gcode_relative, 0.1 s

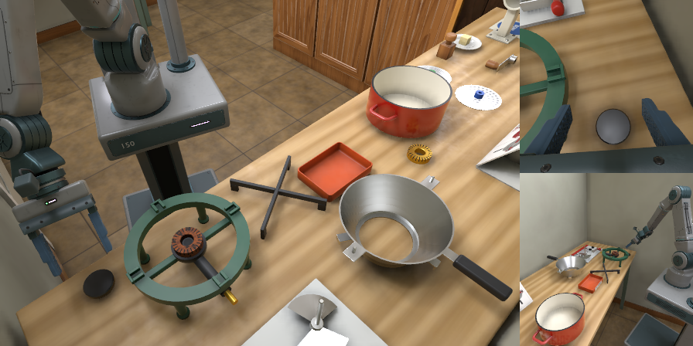R 547 -175 110, 64 9 -76, 14 -99 0, 76. Camera 970 4 657, -64 24 -73, 39 92 -4

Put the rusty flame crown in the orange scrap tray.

G91 G1 X1.3 Y16.5 Z14.6 A-0.2 B-0.5 C1.4 S76.3
